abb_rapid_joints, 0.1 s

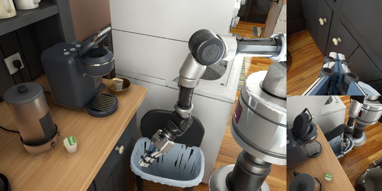R joints -27 79 99 159 41 1, 506 312 764, 46 50 -73, 74 -68 0, 0. Torso joints 160. Camera 300 883 1573, 28 -76 -59, -94 -35 0
MoveAbsJ [-27.0,78.6,99.4,158.8,41.1,1.0], vmax, fine, tool0;
g_MoveTo 0.0;
Set_torso [159.5];

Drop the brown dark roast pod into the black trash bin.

MoveAbsJ [-26.1,75.8,102.7,158.5,41.5,0.8], vmax, fine, tool0;
g_MoveTo 40.0;
